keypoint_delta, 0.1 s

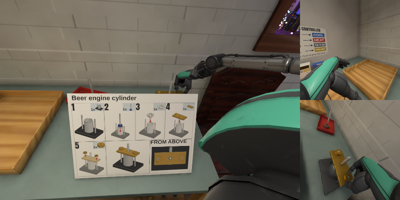R 175 413 544, 1 100 -1, -65 1 76, 9, tips 12 30 124, 17 65 126, 7 43 72, -10 40 64, -22 40 58. L -479 351 85, -9 67 73, 87 41 -27, 96, tips 15 12 123, 21 -106 124, 4 -106 125, -13 -107 122, -28 -104 102. Base. Head -41 37. Camera 555, 4 66 75, 100 -6 0

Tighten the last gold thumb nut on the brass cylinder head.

R500500500494500506507500492t505506498i498495498m500500500l500500500 L500500500 B500500500
